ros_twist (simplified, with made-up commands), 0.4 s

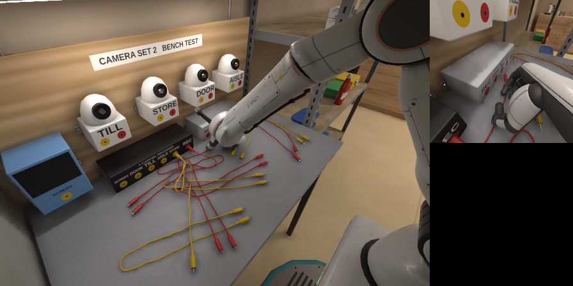R 717 -80 798, 50 6 -87, 13 -99 1, 11, tips 26 44 155, 25 89 156, 9 62 105, -14 57 93, -30 55 85. Base. Camera 240 401 1344, 55 -55 -63, -71 -71 0

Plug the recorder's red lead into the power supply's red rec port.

twist: {linear: {x: -0.071, y: 0.009, z: 0.002}, angular: {x: 0.01, y: 0.01, z: 0.22}}
gripper: {position: 0.011}
thumb: {thumb_x: 0.000, thumb_y: 0.000, thumb_z: 0.000}
index: {index_x: 0.000, index_y: 0.000, index_z: 0.000}
middle: {middle_x: 0.000, middle_y: 0.000, middle_z: 0.000}
ring: {ring_x: 0.000, ring_y: 0.000, ring_z: 0.000}
little: {little_x: 0.000, little_y: 0.000, little_z: 0.000}
cmd_vel: {linear: {x: 0.000, y: 0.000}, angular: {z: 0.000}}
